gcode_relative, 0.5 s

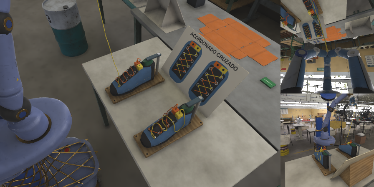R 511 192 565, 67 -18 -72, 61 68 40, 0, tips 0 -10 133, 9 6 133, -3 2 132. Base. Camera 282 -612 856, 31 53 -79, 86 -51 0

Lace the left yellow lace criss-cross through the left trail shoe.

G91 G1 X58.7 Y-18.0 Z-105.9 A0.9 B8.4 C3.9 S0.0
M100 (thumb) 0.0 2.0 -1.1
M100 (index) -2.0 -0.9 -2.0
M100 (middle) 1.9 -1.0 -1.2
